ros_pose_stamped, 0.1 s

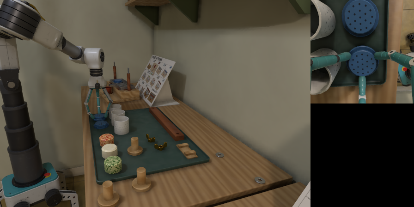R 316 -433 27, 0 0 -100, -61 80 0, 53, tips 0 -32 199, 29 17 199, -29 16 199. Base. Camera -89 -1382 426, 60 74 -32, 78 -63 1
pose: {position: {x: 0.3165, y: -0.4334, z: 0.0265}, orientation: {x: 0.319, y: -0.948, z: -0.001, w: 0.002}}
gripper: {position: 0.0526}
thumb: {thumb_x: 0.0000, thumb_y: -0.0320, thumb_z: 0.1992}
index: {index_x: 0.0286, index_y: 0.0168, index_z: 0.1991}
middle: {middle_x: -0.0285, middle_y: 0.0165, middle_z: 0.1991}
base: {forward: 0.0000, left: 0.0000, turn_left: 0.000}

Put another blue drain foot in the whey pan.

pose: {position: {x: 0.3168, y: -0.4327, z: 0.0693}, orientation: {x: 0.319, y: -0.948, z: 0.000, w: 0.001}}
gripper: {position: 0.0376}
thumb: {thumb_x: 0.0000, thumb_y: -0.0267, thumb_z: 0.1982}
index: {index_x: 0.0202, index_y: 0.0124, index_z: 0.1974}
middle: {middle_x: -0.0195, middle_y: 0.0113, middle_z: 0.1972}
base: {forward: 0.0001, left: -0.0001, turn_left: 0.000}
